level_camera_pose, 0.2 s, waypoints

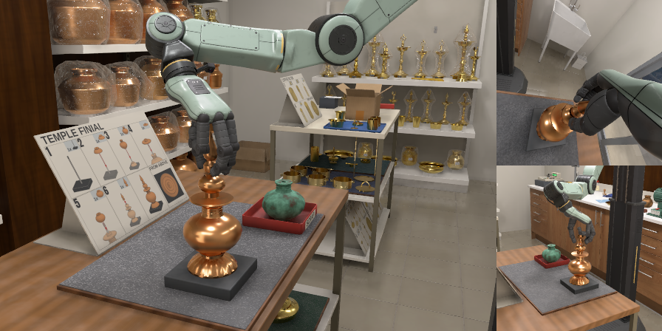R -68 226 854, 0 100 -1, 64 0 -77, 38, tips 19 28 149, 31 84 150, 8 85 150, -13 49 79. Camera 476, 0 26 97, 100 -1 0
R483557463500600499564500423038t500500500i500500500m500500500r500500500

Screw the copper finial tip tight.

R483556463500600500565500424038i500501500r500500499
